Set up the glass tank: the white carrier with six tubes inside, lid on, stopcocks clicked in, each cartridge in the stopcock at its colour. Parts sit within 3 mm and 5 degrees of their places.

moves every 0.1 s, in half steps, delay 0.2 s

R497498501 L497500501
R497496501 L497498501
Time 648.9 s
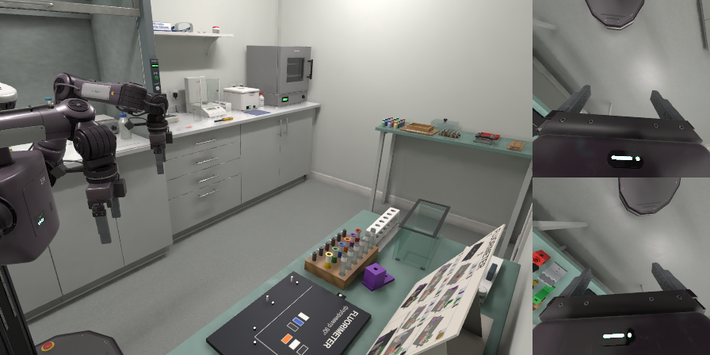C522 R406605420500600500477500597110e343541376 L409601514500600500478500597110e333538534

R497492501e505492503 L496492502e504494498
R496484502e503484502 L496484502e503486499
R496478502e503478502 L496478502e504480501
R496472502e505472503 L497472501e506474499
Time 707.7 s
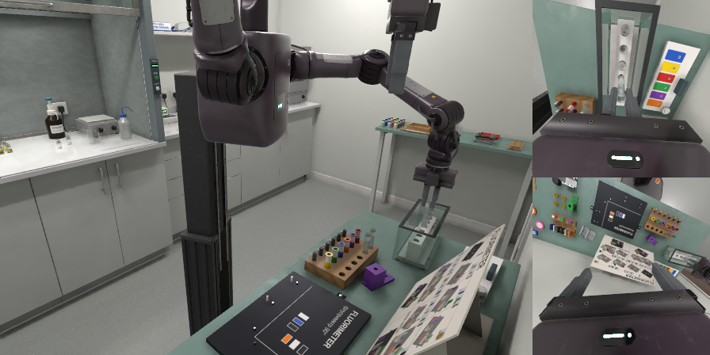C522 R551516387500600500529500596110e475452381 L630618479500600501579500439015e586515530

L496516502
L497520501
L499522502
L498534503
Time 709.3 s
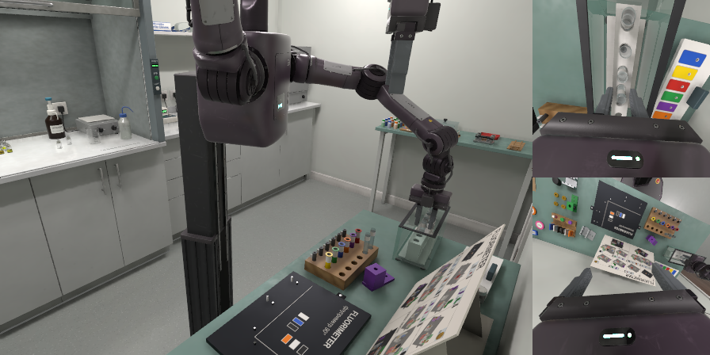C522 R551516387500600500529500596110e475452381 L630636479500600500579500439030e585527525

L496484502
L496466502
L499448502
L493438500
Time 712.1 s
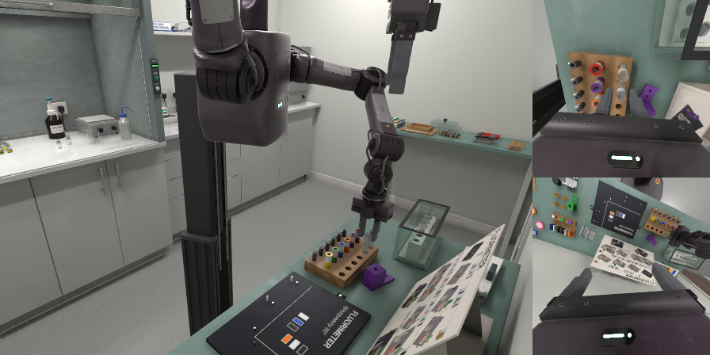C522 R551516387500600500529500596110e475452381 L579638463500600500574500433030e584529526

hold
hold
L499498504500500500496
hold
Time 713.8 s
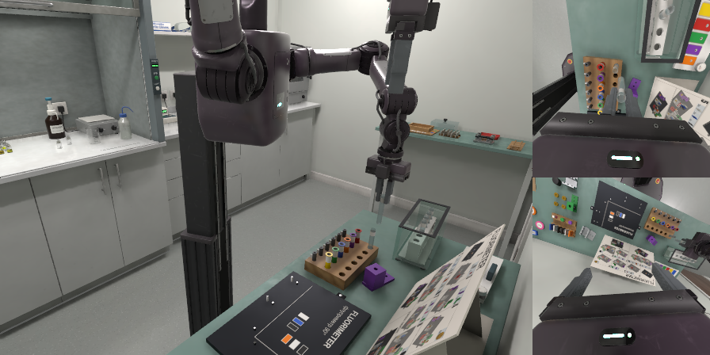C522 R551516387500600500529500596110e475452381 L592604466500600500575500434015e585506534

L603490524500494500500
L594504521500494500500
L576520516499496497500
L542546508499498497500
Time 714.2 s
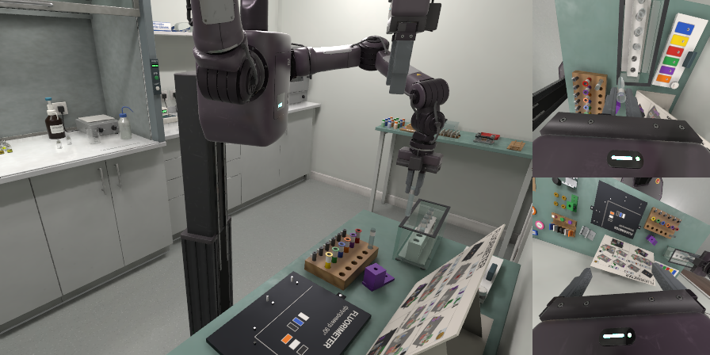C522 R551516387500600500529500596110e475452381 L616602471499600500578501438015e585506532

L514564504
L501562503
L496544502
L494522501
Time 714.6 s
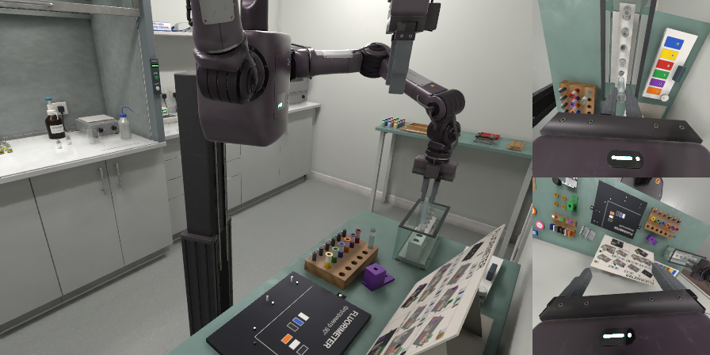C522 R551516387500600500529500596110e475452381 L624611472500600500579500439015e585511528

hold
hold
hold
L497506501
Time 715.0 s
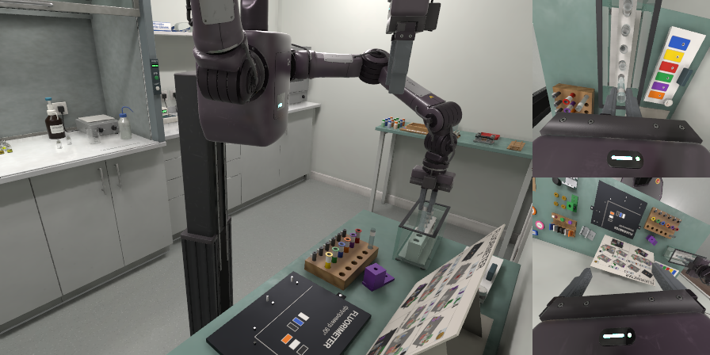C522 R551516387500600500529500596110e475452381 L624617472500600500579500439015e586515527

L497516501
L497520501
L499522502
L498534503
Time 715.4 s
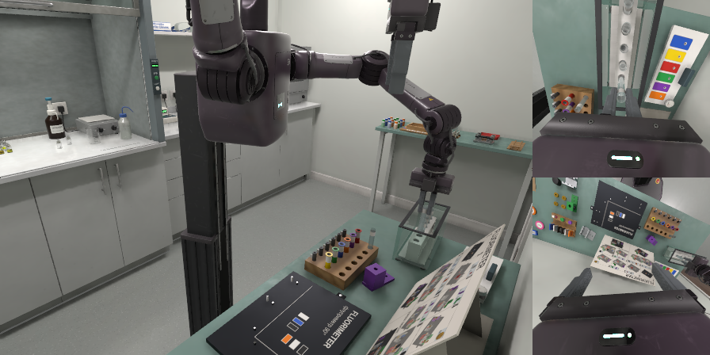C522 R551516387500600500529500596110e475452381 L624620472500600500579500439015e586516526

L496546502
L496548502
L498546503
L499536502
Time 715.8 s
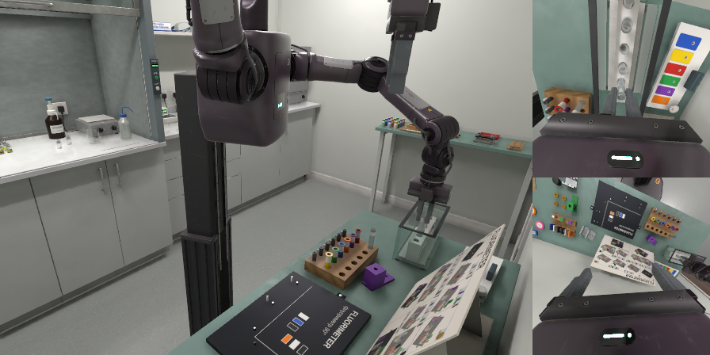C522 R551516387500600500529500596110e475452381 L624628472500600500579500439015e585521525

L499522502500500500515
hold
L496500502
hold
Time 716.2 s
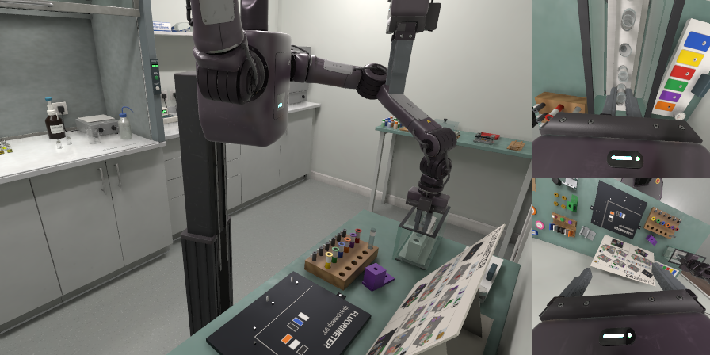C522 R551516387500600500529500596110e475452381 L624635472500600500579500439015e584526522

hold
hold
hold
hold
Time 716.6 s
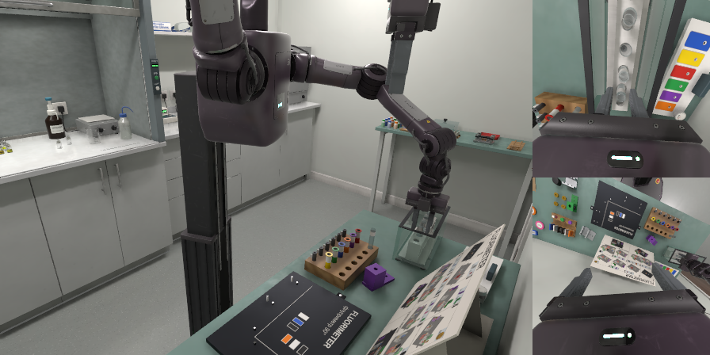C522 R551516387500600500529500596110e475452381 L624635472500600500579500439030e584526522

hold
hold
L499484502
L499468502
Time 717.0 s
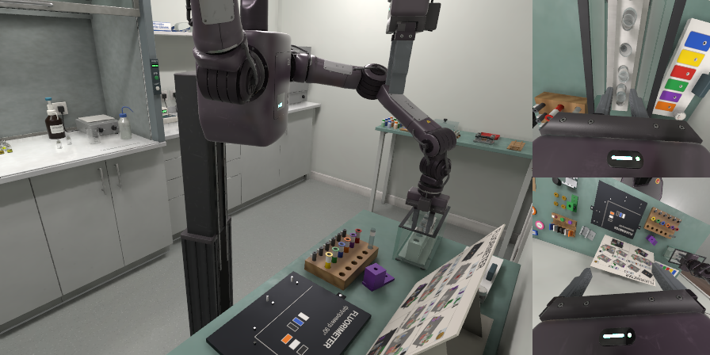C522 R551516387500600500529500596110e475452381 L624635472500600500579500439030e584526522

L496450502
L491438503
L473446501500502500500
L448466500500504500500e502476523
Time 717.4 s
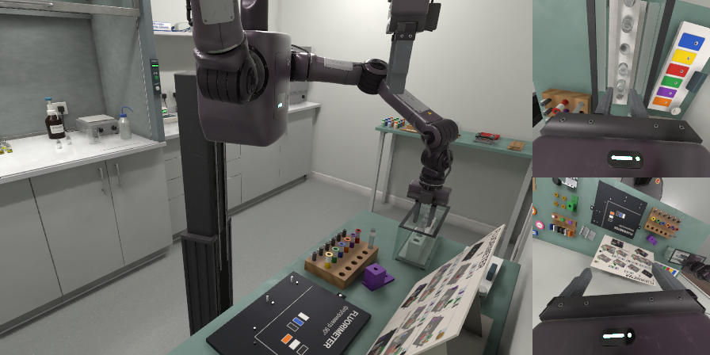C522 R551516387500600500529500596110e475452381 L623626472500600500579500439030e585520526

L423490500500504500500e501486524
L408504498500506500500e500500522
L401512498500506500500e500506514
L403516499500506500500
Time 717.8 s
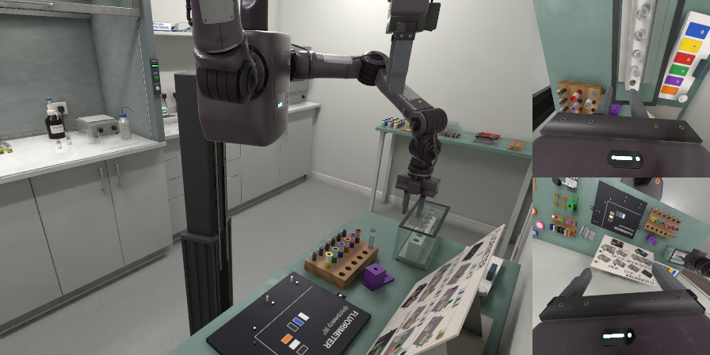C522 R551516387500600500529500596110e475452381 L608622471501600500577499436030e585517532

L408522498499506502500
L418526497499504502500
L446526498
L474524500500502500500
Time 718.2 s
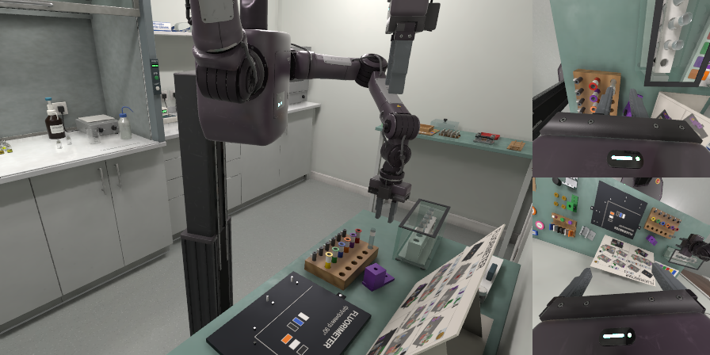C522 R551516387500600500529500596110e475451380 L591626470500600500575500434030e585519534

L491514503
L498504503
hold
hold
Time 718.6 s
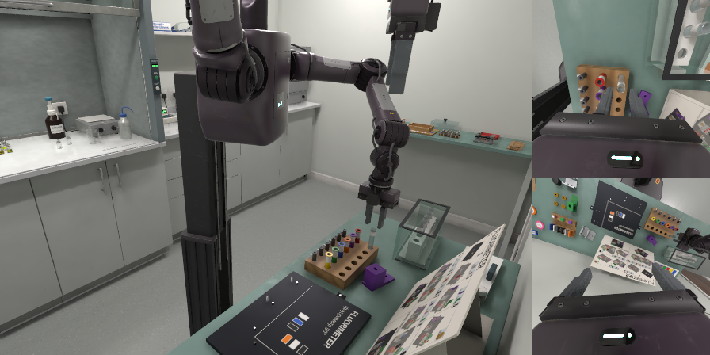C522 R551516387500600500529500596110e475451380 L585630470500600500574500433030e585522534

L497514501
L499530502
L499536502
L499532502500500500483
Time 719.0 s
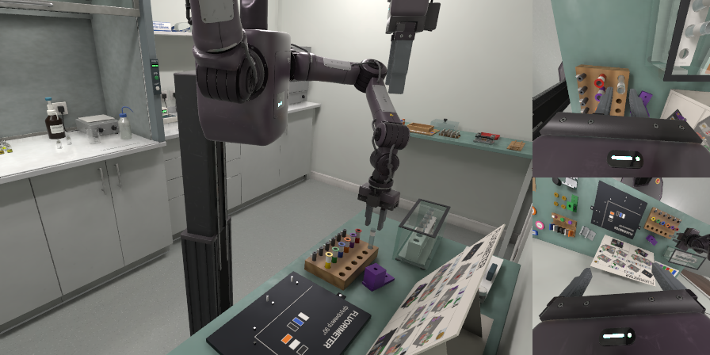C522 R551516387500600500529500596110e475452380 L585634470500600500574500433030e585524533

L499522502
L499508502500500500500
L496502502
hold
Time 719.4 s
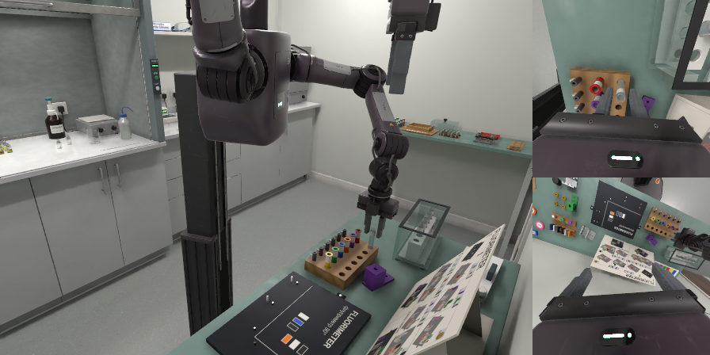C522 R551516387500600500529500596110e475451380 L586639470500600500574500433030e584527531

hold
L499498502500500500496
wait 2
L498480503
L498458503e504474505
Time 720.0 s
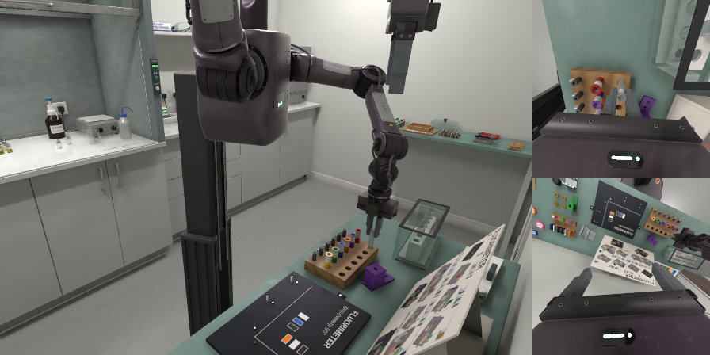C522 R551516387500600500529500596110e475452380 L585639470500600500574500433015e584527531

L499428502e505456510
L499404502e504448517
L507392500e502442518
L521396497500498500500e498446513
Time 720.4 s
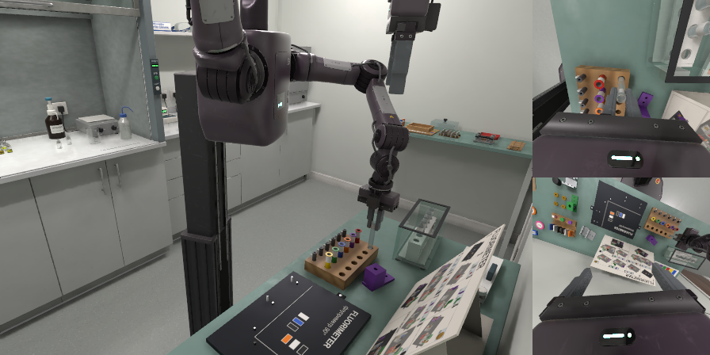C522 R551516387500600500529500596110e475452380 L585630470500600500574500433015e585522533

L550416492502496501500e499456502
L580438490502494501500e499468483
L601462484500492500500e501480472
L604484484500492500500e502496456
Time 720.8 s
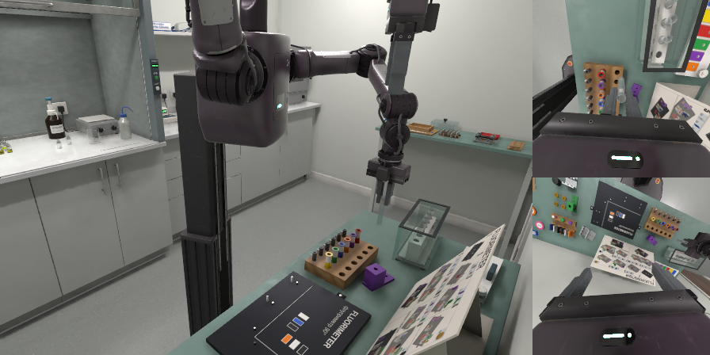C522 R551516387500600500529500596110e475452381 L594607469500600500575500434015e585508535

L591500485500494500500e502504453
L570512488499496497500
L538536496
L511556502
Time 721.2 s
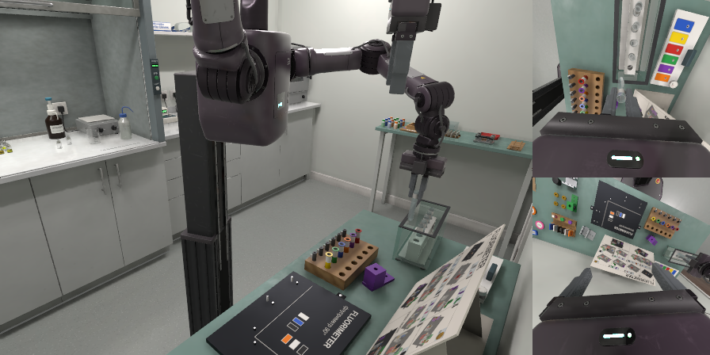C522 R551516387500600500529500596110e475452380 L613604465499600500578501438015e585508528

L498556503
L498542503
L498524503
hold
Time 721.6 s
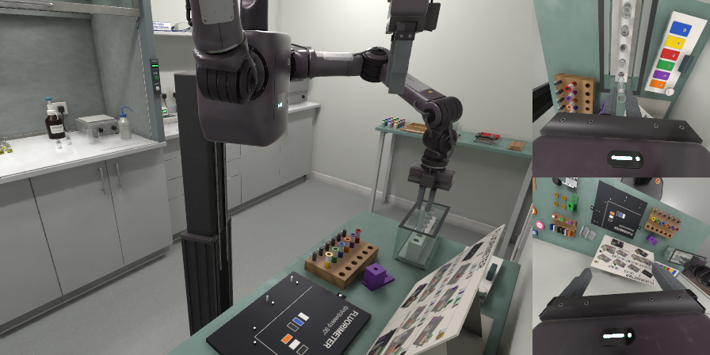C522 R551516387500600500529500596110e475452381 L618615465500600500579500439015e585515524

hold
hold
hold
hold
L499506502500498500500
